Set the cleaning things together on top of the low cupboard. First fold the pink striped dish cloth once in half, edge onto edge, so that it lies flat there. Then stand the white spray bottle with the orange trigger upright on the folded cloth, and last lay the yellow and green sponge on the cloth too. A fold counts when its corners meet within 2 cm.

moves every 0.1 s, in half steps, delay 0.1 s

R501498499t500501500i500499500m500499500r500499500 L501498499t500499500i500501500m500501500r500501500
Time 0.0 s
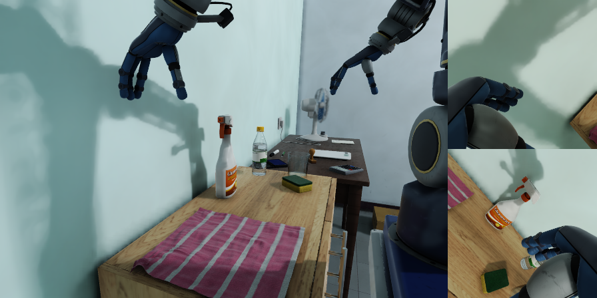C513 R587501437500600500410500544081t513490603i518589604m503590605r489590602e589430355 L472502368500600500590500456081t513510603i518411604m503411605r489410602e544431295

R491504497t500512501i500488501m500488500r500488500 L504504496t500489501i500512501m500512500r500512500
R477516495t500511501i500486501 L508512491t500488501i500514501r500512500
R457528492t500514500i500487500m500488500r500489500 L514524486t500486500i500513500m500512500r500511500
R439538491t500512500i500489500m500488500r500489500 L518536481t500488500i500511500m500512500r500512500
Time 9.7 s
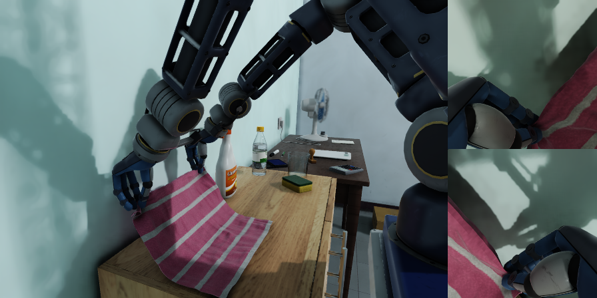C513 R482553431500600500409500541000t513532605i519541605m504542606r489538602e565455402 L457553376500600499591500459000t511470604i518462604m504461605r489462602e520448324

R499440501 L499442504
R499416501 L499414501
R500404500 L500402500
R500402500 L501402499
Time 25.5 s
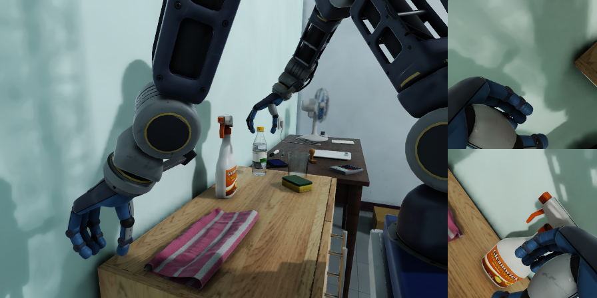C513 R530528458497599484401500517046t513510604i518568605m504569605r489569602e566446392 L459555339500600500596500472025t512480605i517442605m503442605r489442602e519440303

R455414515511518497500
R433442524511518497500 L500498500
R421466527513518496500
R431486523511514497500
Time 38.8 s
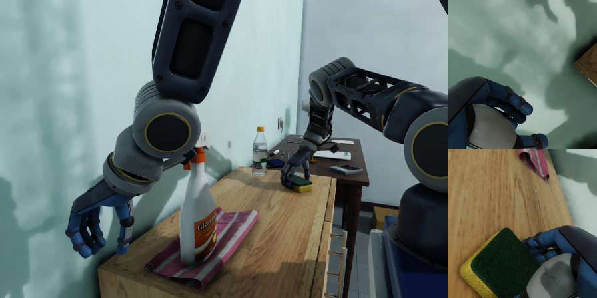C513 R566582482500600499411500454080t513493604i518585605m504586606r489586602e571496428 L459555339500600500596500472025t512480605i517442605m503442605r489442602e519440303

hold
hold
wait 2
Rt500507501i500495500m500495500r500494500
Rt500514501i500488500m500489500r500488500
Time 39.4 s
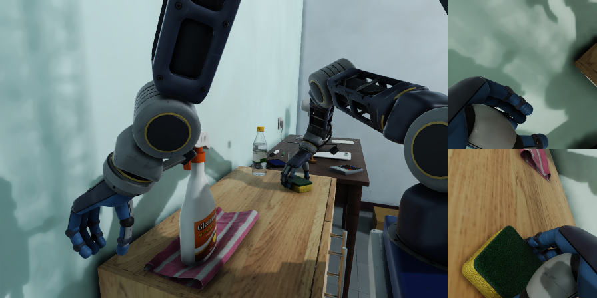C513 R566583482500600499411500454079t513493604i518585605m504586606r489586602e571497428 L459555339500600500596500472025t512480605i517442605m503442605r489442602e519440303

Ri500489500m500489500r500488500
Rt500502500i500501500m500501500r500496500
Rt500517499i500492500m500496499r500496500
Rt502534495i499481499m500490499
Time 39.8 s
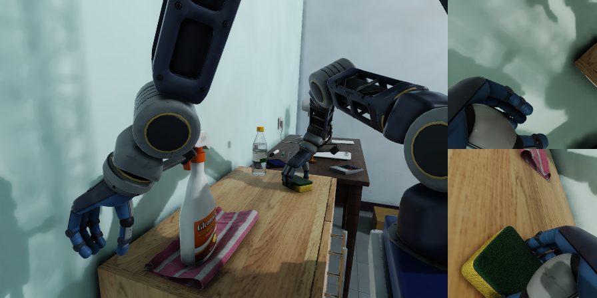C513 R566582482500600499411500454063t513503605i518577606m504578606r489575602e571496428 L459555339500600500596500472025t512480605i517442605m503442605r489442602e519440303

Rt503544488i499474497m500485498
Rt503536487i500476495m500485498r500492500
Rt502524491m500486498r500486500
Rt500511496i500486497m500489499r500485500
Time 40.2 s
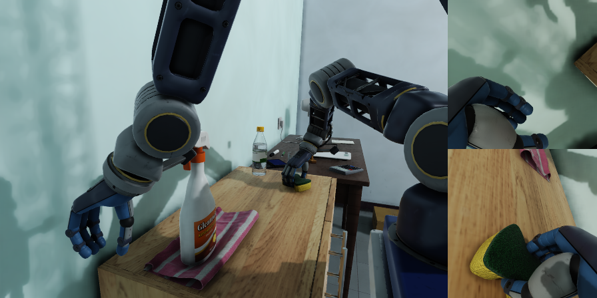C513 R566582482500600500411500454022t515530601i517562605m504566604r489571602e571496428 L459555339500600500596500472025t512480605i517442605m503442605r489442602e519440303

Rt499503500i500491499m500493500r500488500
Rt499502500i500493500r501491500
Rt499503500i500495500m500497500r501497499
Rt499504500i500496500r501497499
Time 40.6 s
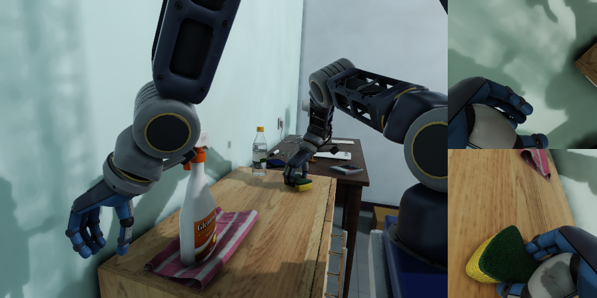C513 R566582482500600499411500454028t514521604i517561605m504561605r489560603e571496428 L459555339500600500596500472025t512480605i517442605m503442605r489442602e519440303

Rt499504499i500497499r500497499
Rt499505499m500498499r500498499
R501494499t499506499
R501478499500506500500t499507499i501497500
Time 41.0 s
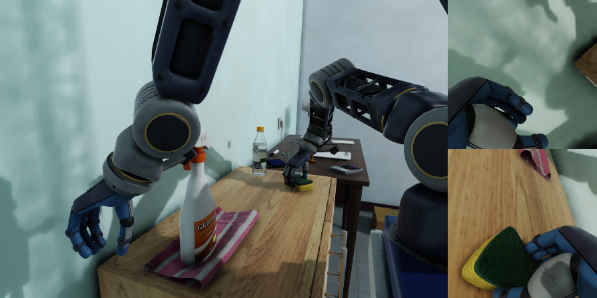C513 R566582482500600499411500454034t514515605i517562605m504562605r489561602e571496428 L459555339500600500596500472025t512480605i517442605m503442605r489442602e519440303

R499460496500512500500t499507499m500498500r500499500
R485444480500516500500t499507499
R468442464500520500500r500499500
R449472446501524501500e453428457
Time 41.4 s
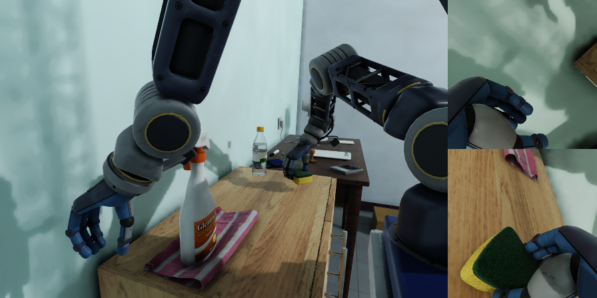C513 R564573479500600499407500463037t513513605i518563606m504563606r489562603e569488425 L459555339500600500596500472025t512480605i517442605m503442605r489442602e519440303

R438508432500526500500i500496499
R434524428500526500500t499508499
R434528428500526500500r500499499
R434528428500524500500i500497500
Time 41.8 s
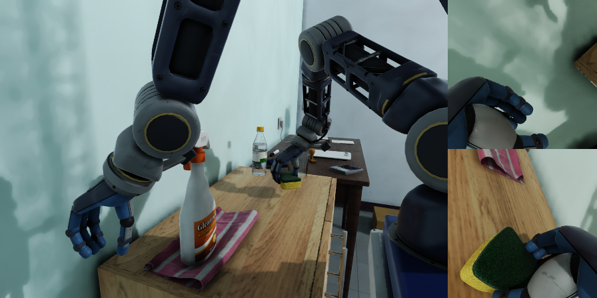C513 R550575465500600500401500483038t513513605i518563605m504563606r489563603e559475416 L459555339500600500596500472025t512480605i517442605m503442605r489442602e519440303

R434528428500524500500e460476464
R434520428500526500500r501500500e460476461
R432510426500526500500e462472458
R432496426500524500500
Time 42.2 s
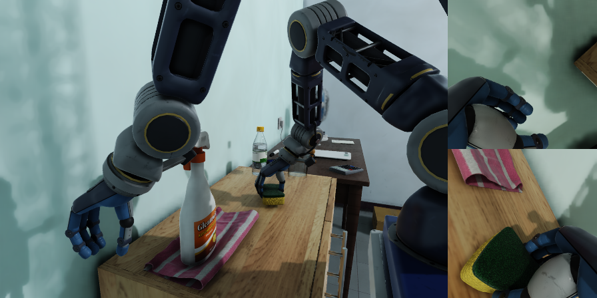C513 R535581449500600500400500503038t513513605i518564606m504563606r490565602e551468408 L459555339500600500596500472025t512480605i517442605m503442605r489442602e519440303

R432484426500524500500
R432476426499526501500r499500500
R434470428499526501500
R435468429500524500500
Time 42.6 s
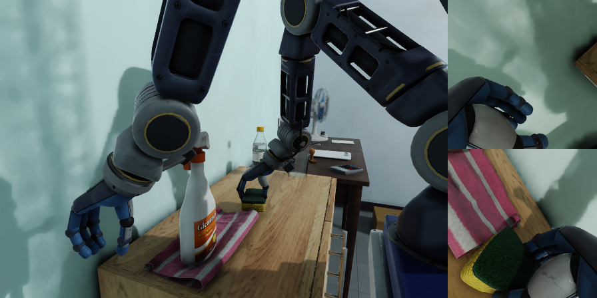C513 R520577432500600499402500522038t513513605i518564606m504563606r489566602e544459396 L459555339500600500596500472025t512480605i517442605m503442605r489442602e519440303

R434470428501524501500
R434480428501526501500
R437494433500524500500
R455524451500514500500
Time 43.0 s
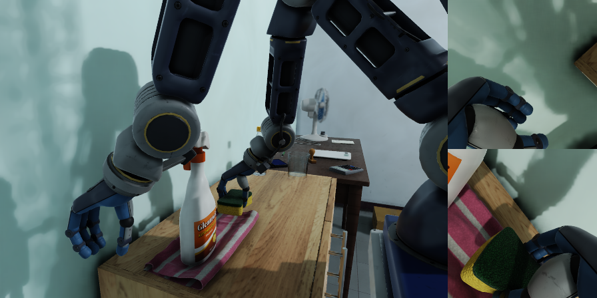C513 R504573416500600500408500540038t513513605i518564606m504563606r489566603e539452379 L459555339500600500596500472025t512480605i517442605m503442605r489442602e519440303

R477550475e430546477
R491546492e439548486
R497528497e463532492
R501512499
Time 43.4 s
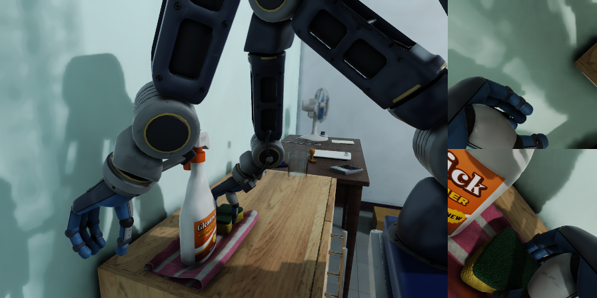C513 R499581411500600500410500544038t513513605i518564606m504563606r489566603e526459372 L459555339500600500596500472025t512480605i517442605m503442605r489442602e519440303

R503502500500502500500
hold
R501498499
Rt500507499m500498499r501499500
Rt500502500i500501500m500503500r500503500
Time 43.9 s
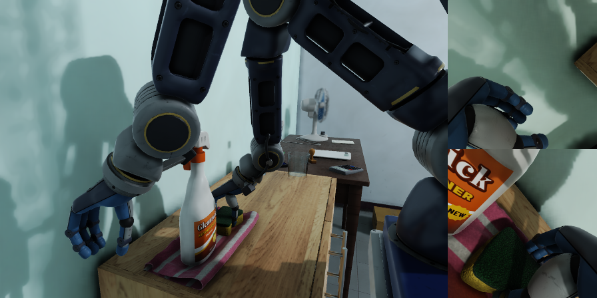C513 R499582411500600499410500544038t513513605i518564606m504563606r489566603e524461372 L459555339500600500596500472025t512480605i517442605m503442605r489442602e519440303

Rt500491501i500511501m500512500r500511500
Rt500485500i500517500m500517500r500515500
Rt500487499i500515499m500515499r500513499
Rt500490498r500507499
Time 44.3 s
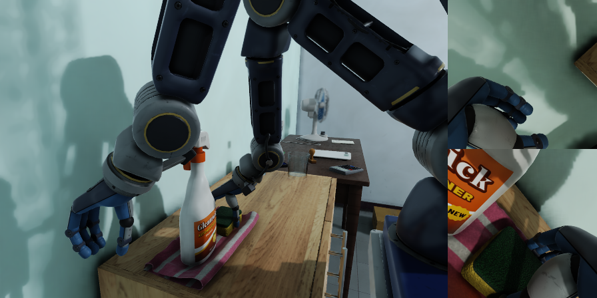C513 R499582411500600499410500544065t513501605i518578606m504578606r489579603e524461372 L459555339500600500596500472025t512480605i517442605m503442605r489442602e519440303

Rt500496499i500503499m500503499
Rt500499500
Rt500501501i500499500
hold
R501496499t500501500
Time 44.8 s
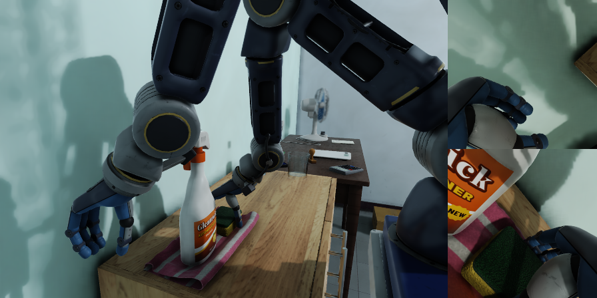C513 R499582411500600499410500544076t513495604i518583605m504583605r489583602e524461372 L459555339500600500596500472025t512480605i517442605m503442605r489442602e519440303

R501480499
R503458500
R506434506
R512416511
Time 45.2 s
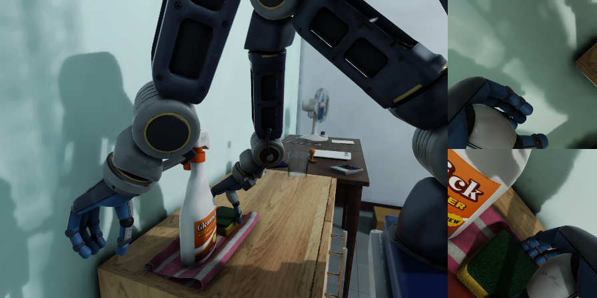C513 R500578411500600499410500544074t513496604i518583605m504583605r489583602e527457371 L459555339500600500596500472025t512480605i517442605m503442605r489442602e519440303

R519408521
R526410531e595442500
R532414536
R535422536
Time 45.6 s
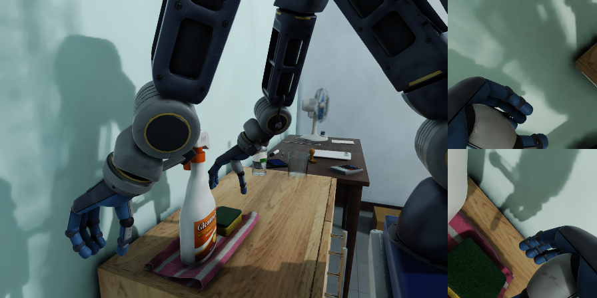C513 R503559416500600500410500544074t513496604i518583605m504583605r489583602e545443369 L459555339500600500596500472025t512480605i517442605m503442605r489442602e519440303

R529440531
R519458521
R511478508
hold
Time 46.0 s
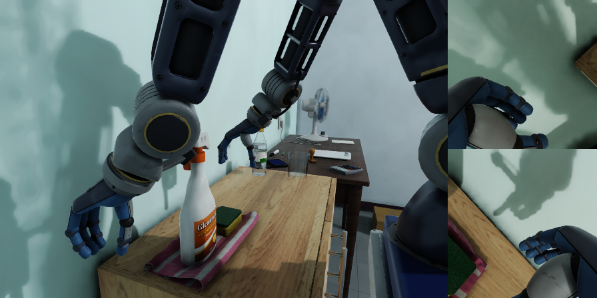C513 R509546423500600500410500545074t513496604i518583605m504583605r489583602e558437367 L459555339500600500596500472025t512480605i517442605m503442605r489442602e519440303

hold
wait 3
R501500499
hold
hold
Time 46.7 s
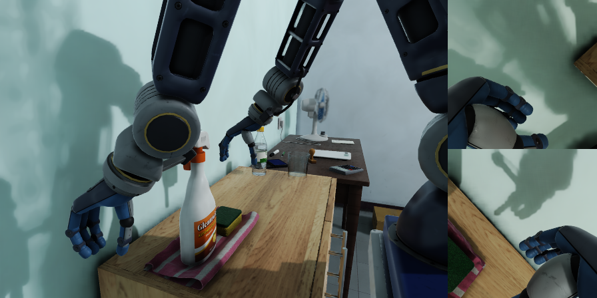C513 R510545423500600500410500544074t513496604i518583605m504583605r489583602e558437367 L459555339500600500596500472025t512480605i517442605m503442605r489442602e519440303

hold
hold
hold
hold
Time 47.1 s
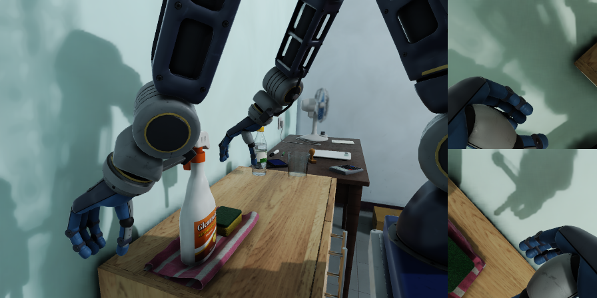C513 R510545423500600500410500544074t513496604i518583605m504583605r489583602e558437367 L459555339500600500596500472025t512480605i517442605m503442605r489442602e519440303

hold
hold
hold
hold
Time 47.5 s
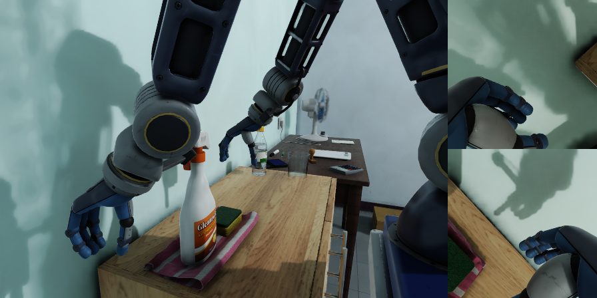C513 R510545423500600500410500544074t513496604i518583605m504583605r489583602e558437367 L459555339500600500596500472025t512480605i517442605m503442605r489442602e519440303

done
